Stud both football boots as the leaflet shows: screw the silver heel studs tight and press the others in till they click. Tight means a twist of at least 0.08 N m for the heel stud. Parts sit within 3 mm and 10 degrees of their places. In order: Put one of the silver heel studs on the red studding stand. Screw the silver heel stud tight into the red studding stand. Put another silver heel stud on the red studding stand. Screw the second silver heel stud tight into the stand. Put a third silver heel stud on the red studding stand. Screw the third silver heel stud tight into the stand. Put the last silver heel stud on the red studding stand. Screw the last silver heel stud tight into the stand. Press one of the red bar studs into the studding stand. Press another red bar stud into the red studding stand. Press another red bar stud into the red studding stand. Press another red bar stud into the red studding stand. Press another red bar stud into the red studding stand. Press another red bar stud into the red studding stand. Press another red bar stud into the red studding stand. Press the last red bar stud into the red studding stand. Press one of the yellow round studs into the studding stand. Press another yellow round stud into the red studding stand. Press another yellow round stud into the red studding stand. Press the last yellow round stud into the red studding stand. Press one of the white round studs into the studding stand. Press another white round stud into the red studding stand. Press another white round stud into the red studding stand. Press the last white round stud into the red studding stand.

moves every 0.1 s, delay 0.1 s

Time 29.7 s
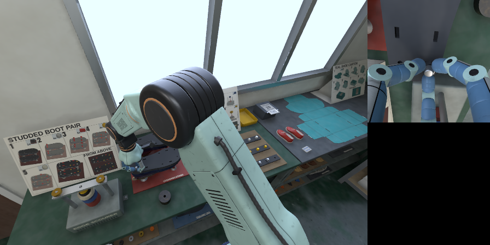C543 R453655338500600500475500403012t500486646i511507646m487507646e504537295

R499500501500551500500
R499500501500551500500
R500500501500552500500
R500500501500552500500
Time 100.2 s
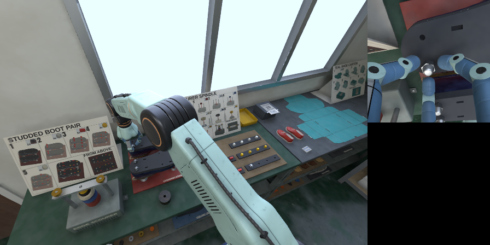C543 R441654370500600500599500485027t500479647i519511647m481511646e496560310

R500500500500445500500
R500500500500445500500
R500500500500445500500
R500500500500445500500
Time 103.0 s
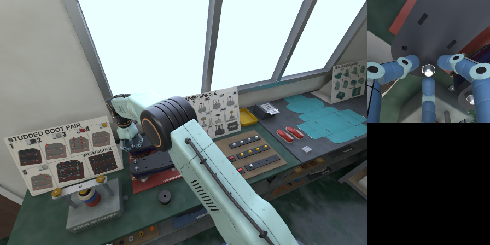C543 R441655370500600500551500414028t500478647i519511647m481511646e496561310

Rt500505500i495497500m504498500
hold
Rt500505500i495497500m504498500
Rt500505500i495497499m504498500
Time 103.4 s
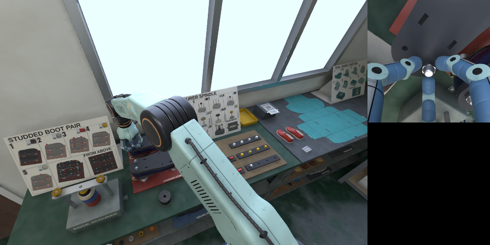C543 R441655370500600500551500414019t500483647i514509647m484509647e496561310

Rt500505500i495497499m504498500
Rt500501500i498499499m501500500
Rt500505497i493496496m507496496
Rt500510494i487492492m513493492
R500500500500504500500t500513493i483490489m517490490
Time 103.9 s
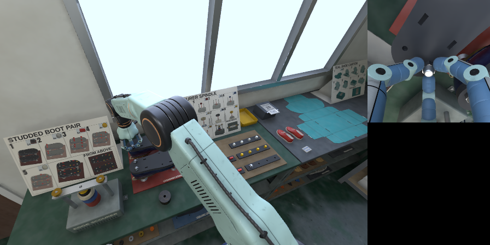C543 R441655370500600500551500414014t500485646i513507647m486508646e496561310

R500499500500522500500m516491491
R500499500500541500500i483491490m515491491
R500499500500549500500
R500499500500552500500
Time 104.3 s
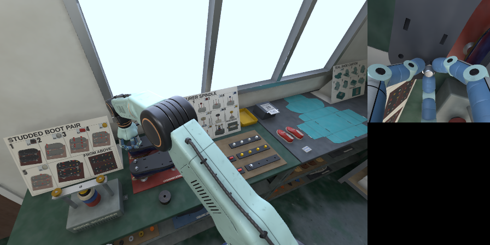C543 R441655370500600500503500400013t500486646i512507646m487508646e496561310

R500499500500552500500
R499499500500551500500
R499499500499551500500
R500499501499552500500
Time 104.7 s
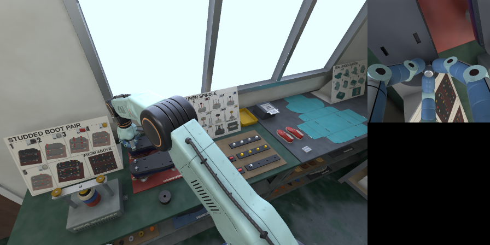C543 R441655369500600500431500427013t500486646i511507646m487507646e496561310

R500499501500551500500
R500499501500552500500
R500499501500552500500
R500499501500551500500
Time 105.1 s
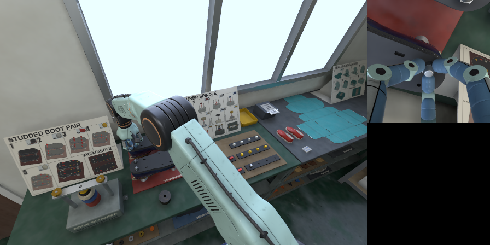C543 R441655369500600500400500497013t500486646i512508646m487507646e496561310

R500499501500551500500
R500499501500551500500
R500499501500552500500i485490491
R500499501500552500500
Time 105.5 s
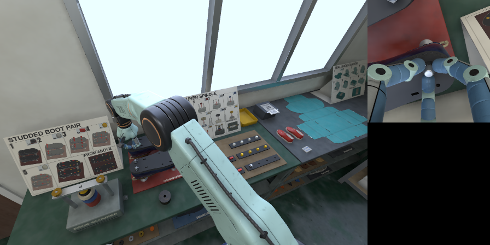C543 R441655369500600500426500567013t500486646i512507646m487507646e496561310

R501499501500552500500
R501499501500551500500
R501499501500551500500
R501499501500552500500m516493491
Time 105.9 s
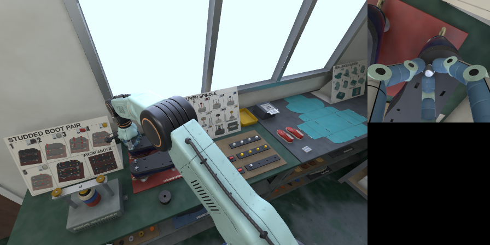C543 R441655369500600500495500600013t500486646i512507646m487507646e496561310

R501499501500551500500
R501499501500552500500
R501499500500552500500
R501499500500552500500
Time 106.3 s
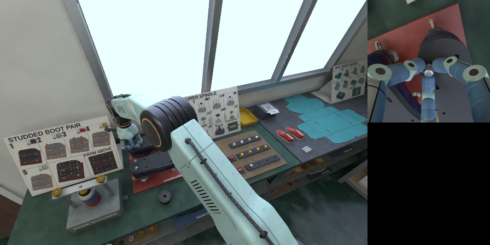C543 R441655370500600500567500574013t500486646i512507646m487507646e496561310

R501499500499551500500
R501499500500550500500
R501499500500551500500
R501499500500552500500
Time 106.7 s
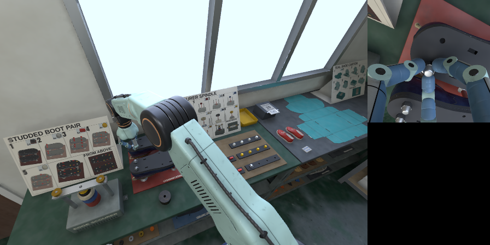C543 R441655370500600500600500506013t500486646i512507646m487507646e496561310

R500499500500552500500
R500499500500548500500
R500499500500530500500
hold
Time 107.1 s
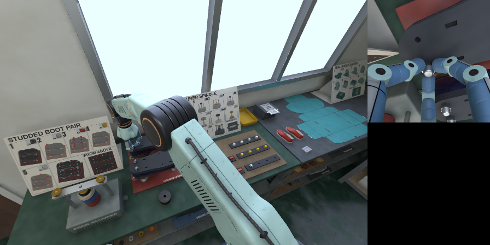C543 R441655370500600500583500445013t500486646i511507646m487507646e496561310

Rt500510495i488491492m514495493
Rt500508496i490492494m511497494
hold
hold
R500498500m511496495
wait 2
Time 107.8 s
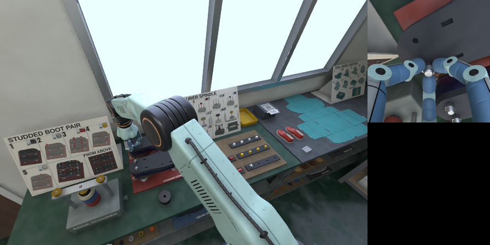C543 R441655370500600500583500444013t500486646i512507646m488508646e496561310

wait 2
Rt500502499i494496497m504497498
Rt500501500i497499499m502499499
Rt500500501i500501500m501500500
Rt500498500i502501500m498501500
Rt500496500i504502500m497502500
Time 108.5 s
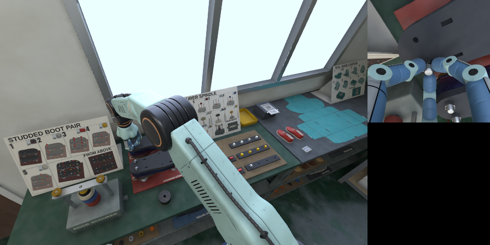C543 R441655370500600500583501444013t500486646i513506646m488509646e496560310

Rt500493500i506504500m494503500
Rt500493500i506504500m494502500
Rt500496501i504503500m496501501
hold
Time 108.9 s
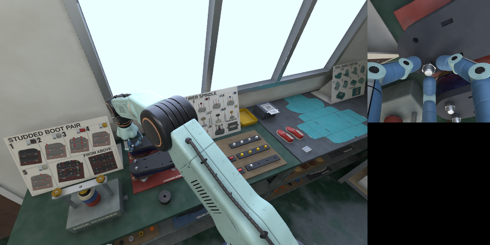C543 R441655370500600500583500444026t500479646i519510646m482511646e496561310

R500499500500488500500
R500497499500466500500
R500497500500450500500
R500499500500446500500
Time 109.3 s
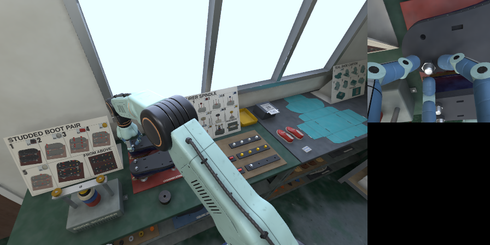C543 R441654370500600500599500485028t500479647i519511646m481511646e496560310

R500500500500445500500
R500500500500445500500
R500500500500445500500
R500500500500445500500
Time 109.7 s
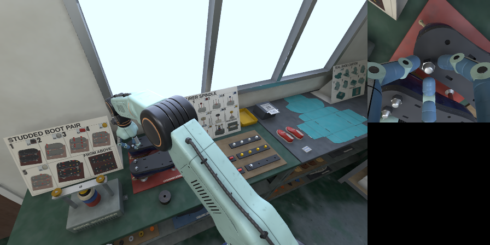C543 R441654370500600500578500563028t500479647i519511646m481511646e496560310

R500500500500444501500
R500500500500446501500
R501500500500445500500
R500500500501446500500
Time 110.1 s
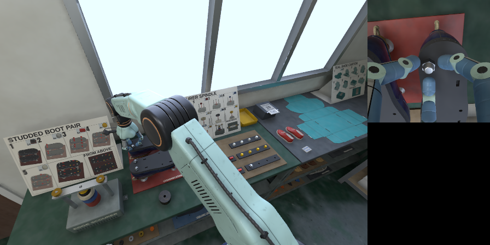C543 R441654369500600500505500600028t500479647i519511646m481511646e496560310

R500500500500445500500
R500500500500445500500
R500500500500445500500
R500500500500445500500
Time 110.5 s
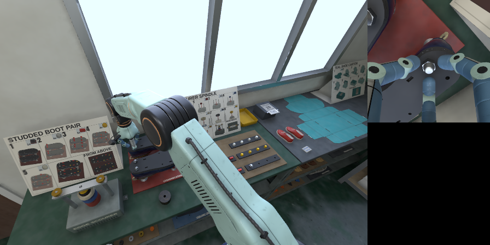C543 R441654369500600500429500570028t500479647i519511646m481511646e496560310

R500500500500446500500
R500500500500446500500
R500500500500446500500
R500500500500445501500
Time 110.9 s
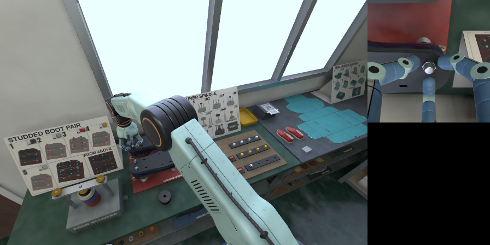C543 R441654369500600500400500496028t500479647i519511646m481511646e496561310

R500500500501445501500
R500500500501446500500
R500500500500444500500
R500500500500444500500
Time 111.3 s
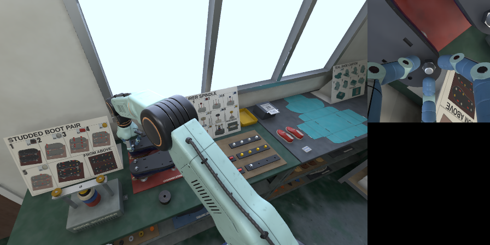C543 R441654370500600500436500423028t500479647i519511646m481511646e496560310

R500500500501445500500
R500500500501446500500
R500501500500445500500
R500503500500445500500
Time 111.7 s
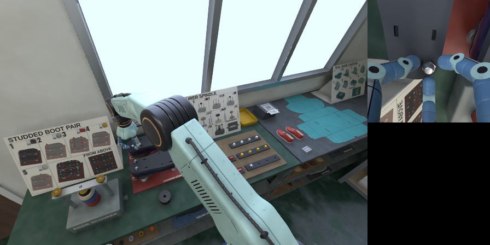C543 R441654370500600500514500401028t500479647i519511646m481511646e496560310

R500503500500457500500
R500501500500481500500
R500500500500495500500
hold
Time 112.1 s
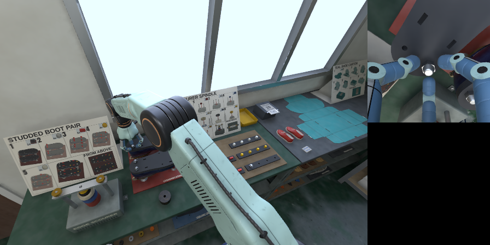C543 R441655370500600500551500414028t500479647i519511646m481511646e496561310

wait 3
R500501500
hold
R500501500
hold
hold
Rt500505500i496498500m504497500
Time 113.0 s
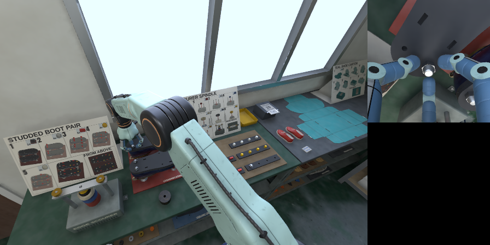C543 R441655370500600500551500414028t500479647i519511646m481511646e496561310

hold
Rt500505500i496498500m504497500
Rt500505500i496498500m504497500
Rt500505500i496498500m504498500
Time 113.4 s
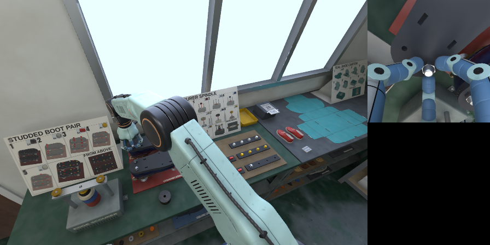C543 R441655370500600500551500414017t500484647i515509646m485508647e496561310

Rt500500499i496498500m501500500
Rt500502499i499499500m503499499
Rt500508496i493496496m509495495
Rt500513494i488493492m515491491
Rt500515493i484491490m517490489
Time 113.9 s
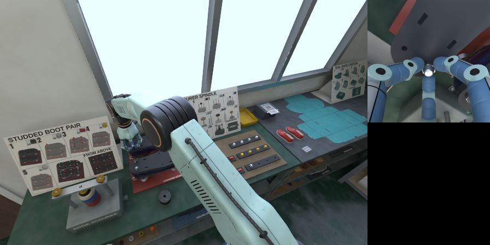C543 R441655370500600500551500414014t500486647i513507646m487508647e496561310

R500500500500503500500m516490490
R500500500500521500500
R501499500500541500500
R501499500500549500500
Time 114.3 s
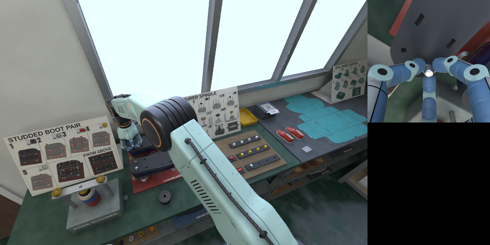C543 R441655370500600500530500405012t500487646i513506646m489508646e496561310

R501500500500551500500
R500500500500551500500
R500499500500550500500i484493491m514488491
R500499500499551500500
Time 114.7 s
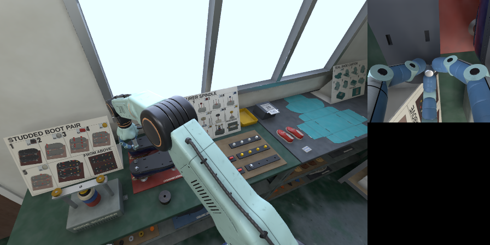C543 R441655370500600500454500411012t500487646i513506646m489508646e496561310

R500500500499551500500
R500500500500551500500
R500499500500552500500
R500499500500552500500
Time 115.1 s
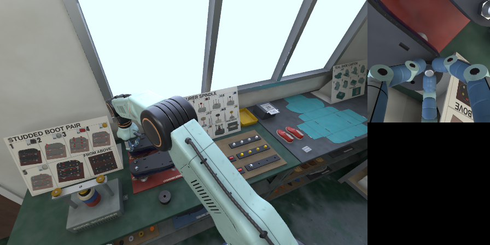C543 R441655370500600500405500468012t500487646i513506646m489508646e496561310

R500500500499551500500i484494491m513487491
R500500500499551500500
R500499500500551500500
R500499500500551500500
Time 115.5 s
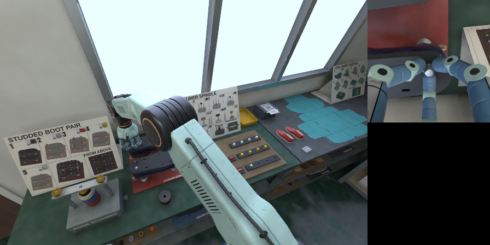C543 R441655369500600500410500544012t500487646i513506646m488508646e496561310

R500500501500551500500
R500500501500551500500
R500499500500551500500
R500499501499551500500
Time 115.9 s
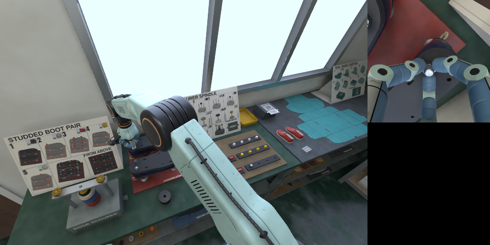C543 R441655370500600500467500594012t500487647i512506646m488507646e496561310

R500500501499551500500
R500500500500552500500
R501499500500551500500
R501499500500551500500
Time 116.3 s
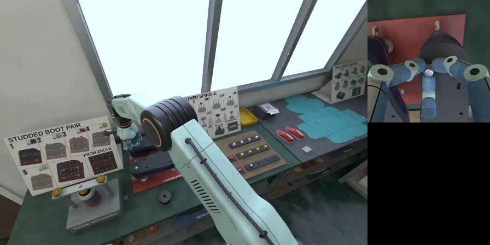C543 R441655369500600500543500590012t500487647i512506646m488507646e496561310

R500500501500551499500m512487491
R500500501500551499500
R501499500500551500500
R501499500500551500500
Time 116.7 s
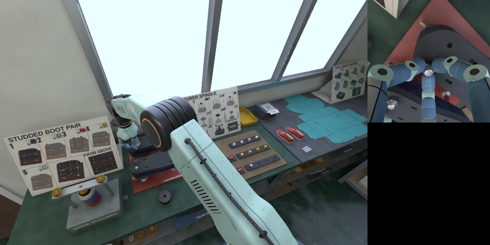C543 R441655370500600500594500535011t500487647i512507645m488506646e496561310

R501500500500552500500
R500500500500551500500i487494493
R500500500500547500500m514490491
R500500500500530500500
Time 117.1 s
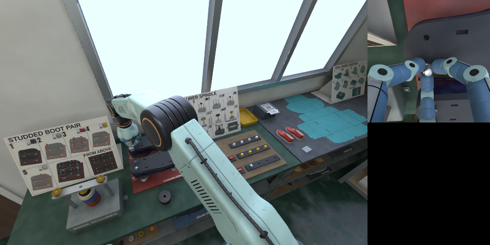C543 R441655370500600500591500459011t500487647i510507645m487505646e496561310

R500500500500511500500
hold
Ri488492493m514491491
Rt500511495i491494495m511493494
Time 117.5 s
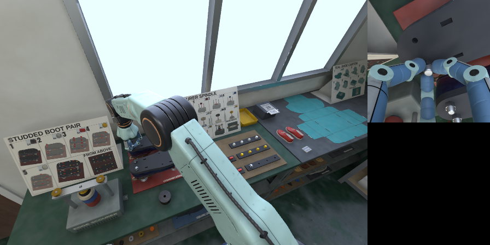C543 R441655370500600500583500444012t500486647i511507645m487505646e496561310

Rt500504498i497498498m504497498
Rt500499500i501501500m499500500
Rt500497500i502502500m497501500
Rt500495500i504502500m496502500
Rt500493500i507504501m494504500
Ri506503501m496504500
Rt500498499i504501501m498503500
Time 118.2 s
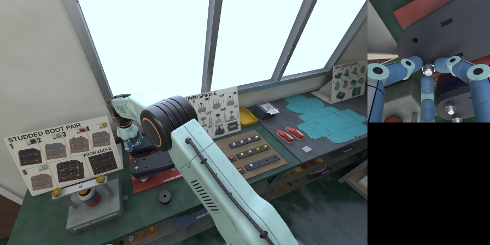C543 R441655370500600500583500444024t500479647i516510646m482508646e496561310

R500500500500496500500
R500499500500477500500
R500499500500457500500
R500499500500448500500
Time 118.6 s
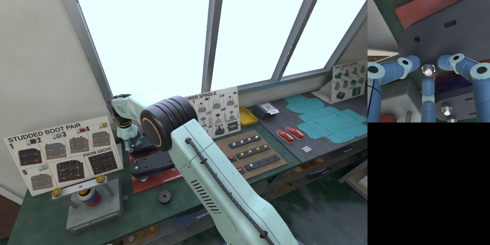C543 R441655370500600500594500465027t500479646i519511646m481510646e496561310

R500500500500446500500
R500500500500446500500
R500500500500445500500
R500500500500445500500
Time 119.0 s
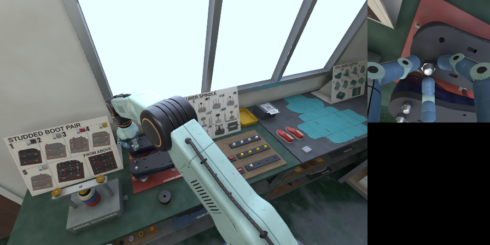C543 R441655370500600500590500544027t500479646i519511646m481510646e496561310

R500500500500446501500
R500500500500446501500
R501500500500446500500
R500500500500446500500
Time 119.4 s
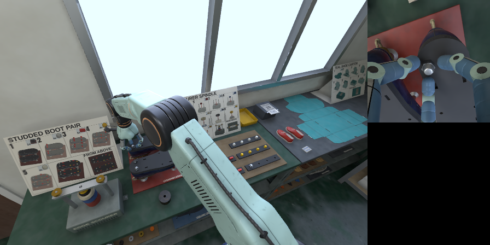C543 R441655370500600500528500596027t500479646i519511646m481510646e496561310

R500500500500446500500
R500502500501446500500
R500504500501450500500
R500503500500469500500
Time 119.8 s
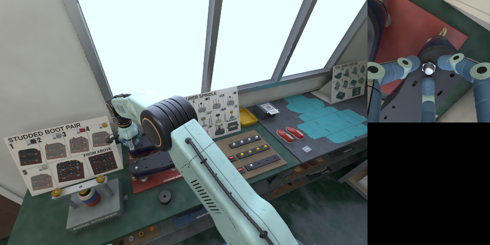C543 R441655370500600500449500586027t500479646i519511646m481510646e496561310

R500501500500490500500
hold
Rm500501501
Rt500504500i496498500m504499500
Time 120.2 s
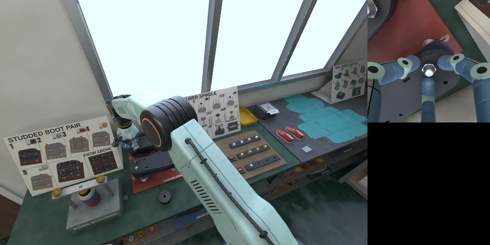C543 R441656370500600500435500576027t500479646i518511646m481510646e496561310

hold
Rt500504500i496498500m504498500
Rt500504500i496498500m504498500
Rt500499500i496498500
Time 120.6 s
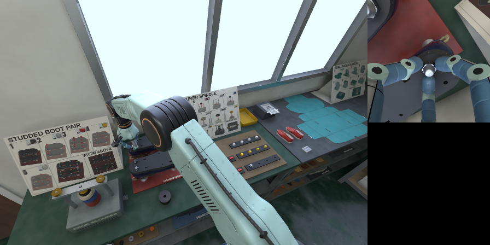C543 R441656370500600500435500576018t500483646i514509646m485509646e496561310

Ri496497500m504498500
Ri501500500m504498500
Rt500504499i495497498m505497498
Rt500514493i483490489m517491489
Rt500523488i472484479m526485479
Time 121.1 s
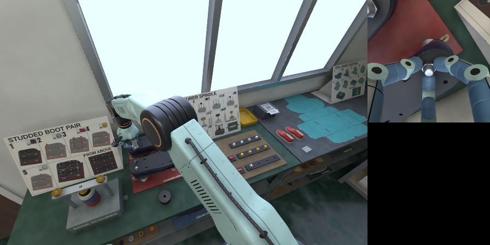C543 R441656370500600500435500576012t500485645i513507646m489506646e496561310

Rt500522486i469483475m529483475
Rt500521487i470483476m528484476
R500500500500503500500m528484477
R500500500499520500500t500520488
R500500500499539500500
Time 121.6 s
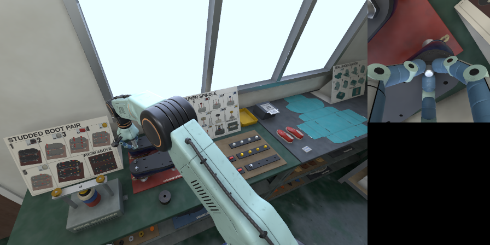C543 R441656370500600500440500580010t500487644i512506645m489506645e496561311

R500500500500547500500
R500500500500550500500
R500500500500550500500
R500500500500549500500
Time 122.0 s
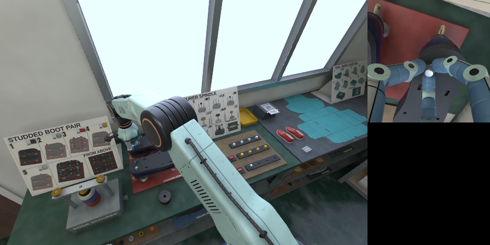C543 R441656370500600500506500600010t500487644i512506645m489506645e496561311

R500500500500548500500
R500500500500549500500
R499500501500550500500i468487476
R499500501500547500500m525481478
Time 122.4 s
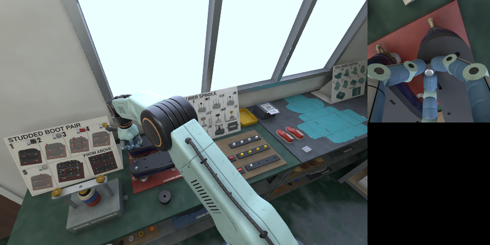C543 R441656369500600500572500570010t500487644i514503646m492508645e496561311

R499500502500529500500
R499500502500511500500i465491475m521478479
Rt500517491i465494477m517478482
hold
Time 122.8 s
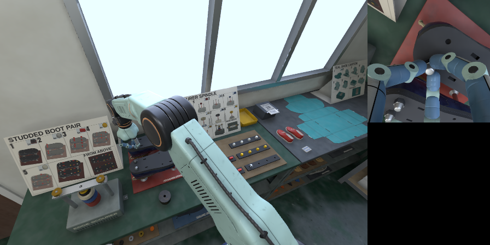C543 R441655369500600500591500540010t500488643i515501646m495510644e496561311

Rt500512493i473492482m516484486
Rt500504498i490498496m505493496
Rt500499500i501500500m499500500
Rt500497500i503502500m497502500
Rt500496500i504502500m497502500
Ri503502500
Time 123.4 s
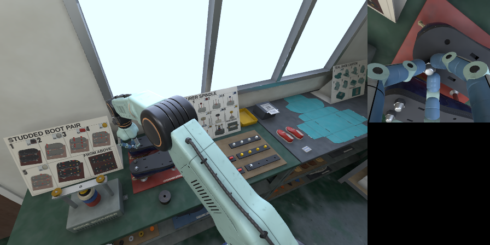C543 R441655369499600500592501540015t500485643i517502646m492512645e496561310

hold
Rt500499500
Rt500499500
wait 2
R503487500500499500500t500495503i496505500m495495501
